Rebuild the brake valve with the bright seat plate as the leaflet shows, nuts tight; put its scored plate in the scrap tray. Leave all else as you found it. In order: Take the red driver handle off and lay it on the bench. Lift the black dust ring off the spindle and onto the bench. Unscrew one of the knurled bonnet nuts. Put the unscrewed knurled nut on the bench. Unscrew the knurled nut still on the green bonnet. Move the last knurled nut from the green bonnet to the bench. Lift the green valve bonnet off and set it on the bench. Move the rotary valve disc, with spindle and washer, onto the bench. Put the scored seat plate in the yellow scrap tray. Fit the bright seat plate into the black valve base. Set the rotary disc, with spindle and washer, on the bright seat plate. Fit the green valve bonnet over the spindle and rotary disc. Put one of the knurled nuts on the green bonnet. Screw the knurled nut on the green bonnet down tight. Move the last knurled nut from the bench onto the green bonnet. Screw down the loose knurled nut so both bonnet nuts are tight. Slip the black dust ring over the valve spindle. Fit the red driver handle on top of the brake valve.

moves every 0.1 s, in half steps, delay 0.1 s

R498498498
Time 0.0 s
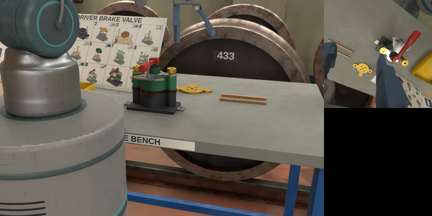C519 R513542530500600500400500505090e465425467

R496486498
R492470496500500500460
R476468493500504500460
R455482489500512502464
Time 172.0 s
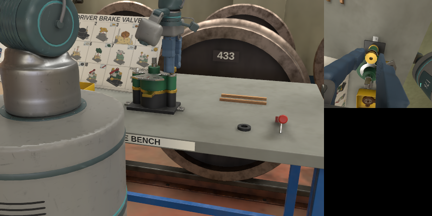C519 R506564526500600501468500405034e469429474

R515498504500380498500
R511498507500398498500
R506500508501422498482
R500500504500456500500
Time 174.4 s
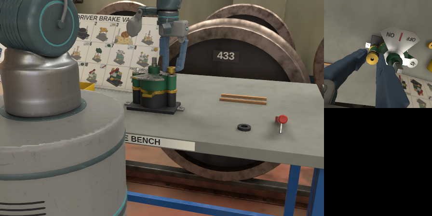C519 R504565532499600499412500548029e468432478

R512498508500624497500
R514498505501624498500
R514498502501624498500
R515498499500624498500
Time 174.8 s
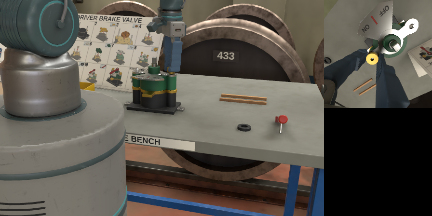C519 R506565534499600500480500598029e470433478

R514498494500624498500
R512498491500624498500
R510498488499624498500
R507498487499624498500
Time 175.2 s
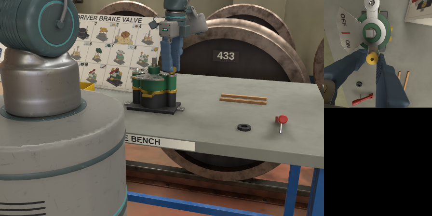C519 R509565533499600500563500578029e471433478

R504498485500624500500
R501498485500620500500
R499498487498602500500
R496498490498578502510
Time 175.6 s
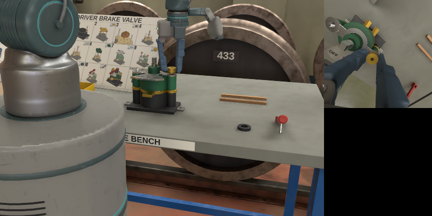C519 R511565530500600501600500503029e471432476

R497498494498544502506
hold
R497498499500502500500
R497498497500494500500
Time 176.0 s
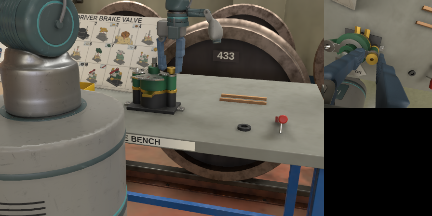C519 R511565529500600500594500467035e472432476

R500496500500472500500
R503494503500444500500
R503494510500412500500
R500496514500390500500
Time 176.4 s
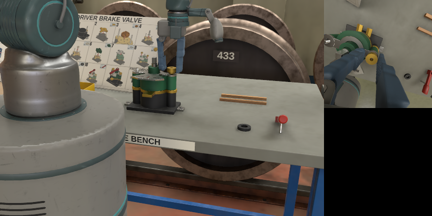C519 R511565530500600500599500485035e472432476

R494498516500378500500
R488498516500376500500
R483498512501376498500
R483496509501376498500
